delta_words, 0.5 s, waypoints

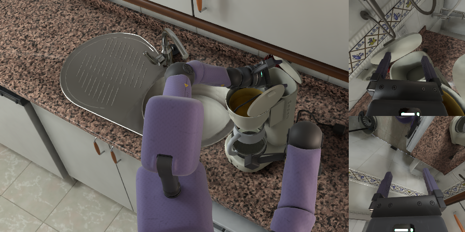R 160 982 537, 0 100 0, -8 0 100, 68. L 208 1241 1076, 88 34 32, 13 48 -87, 68. Camera 1625, -8 80 60, 99 10 0

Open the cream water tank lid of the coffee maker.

R right 0 tipaway 0 L right 24 away 17 tipaway 12 cw 10 tipleft 5
